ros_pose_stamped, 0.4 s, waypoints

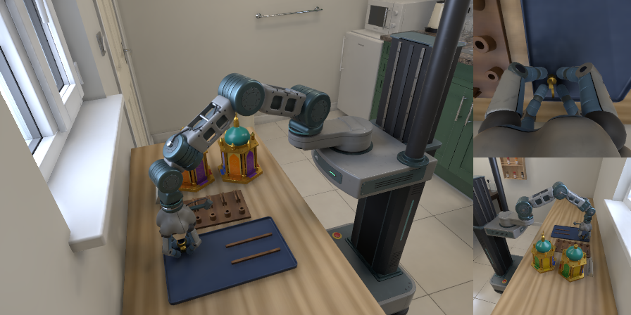R 690 133 24, 0 0 -100, 69 72 0, 32, tips 0 -26 157, 25 0 158, 0 25 157, -25 0 158. Base. Camera 665 800 730, -20 -82 -54, -96 28 -7
pose: {position: {x: 0.6904, y: 0.1325, z: 0.0239}, orientation: {x: -0.371, y: -0.929, z: -0.001, w: 0.001}}
gripper: {position: 0.0320}
thumb: {thumb_x: 0.0000, thumb_y: -0.0256, thumb_z: 0.1574}
index: {index_x: 0.0250, index_y: 0.0000, index_z: 0.1576}
middle: {middle_x: 0.0000, middle_y: 0.0254, middle_z: 0.1574}
ring: {ring_x: -0.0253, ring_y: 0.0000, ring_z: 0.1576}
base: {forward: 0.0000, left: 0.0000, turn_left: 0.000}

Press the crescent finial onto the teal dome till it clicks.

pose: {position: {x: 0.6906, y: 0.1325, z: 0.0240}, orientation: {x: -0.371, y: -0.929, z: -0.001, w: 0.000}}
gripper: {position: 0.0161}
thumb: {thumb_x: 0.0000, thumb_y: -0.0167, thumb_z: 0.1574}
index: {index_x: 0.0160, index_y: 0.0000, index_z: 0.1577}
middle: {middle_x: 0.0000, middle_y: 0.0169, middle_z: 0.1574}
ring: {ring_x: -0.0168, ring_y: 0.0000, ring_z: 0.1576}
